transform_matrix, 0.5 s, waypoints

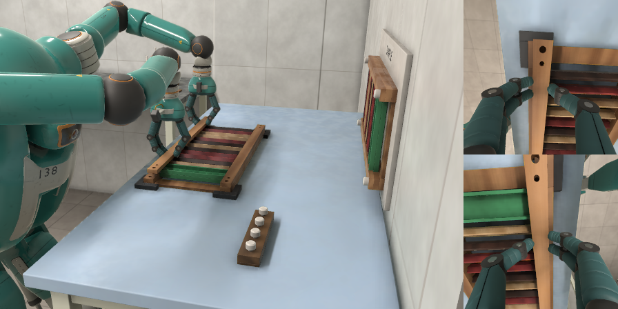R 315 237 53, 0 0 -100, -100 1 0, 21, tips 0 -19 145, 12 19 146, -12 19 146. L 316 537 53, 0 0 -100, 100 0 0, 21, tips 0 19 146, 12 -19 146, -12 -19 146. Base. Camera 724 -796 458, -21 91 -35, 97 23 1
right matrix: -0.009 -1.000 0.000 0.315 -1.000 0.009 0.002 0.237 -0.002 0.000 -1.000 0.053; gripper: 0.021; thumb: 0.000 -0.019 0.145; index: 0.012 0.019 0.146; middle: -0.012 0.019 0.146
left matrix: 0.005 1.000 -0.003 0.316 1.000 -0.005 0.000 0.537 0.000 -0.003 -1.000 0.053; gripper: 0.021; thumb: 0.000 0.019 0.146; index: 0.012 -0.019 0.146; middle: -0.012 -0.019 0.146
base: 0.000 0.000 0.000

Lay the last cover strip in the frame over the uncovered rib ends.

right matrix: -0.009 -1.000 0.001 0.305 -1.000 0.009 0.003 0.236 -0.003 -0.001 -1.000 0.049; gripper: 0.006; thumb: 0.000 -0.005 0.140; index: 0.012 0.008 0.142; middle: -0.012 0.008 0.142
left matrix: 0.002 1.000 -0.004 0.313 1.000 -0.002 0.005 0.537 0.005 -0.004 -1.000 0.048; gripper: 0.006; thumb: 0.000 0.006 0.141; index: 0.012 -0.009 0.143; middle: -0.012 -0.007 0.141
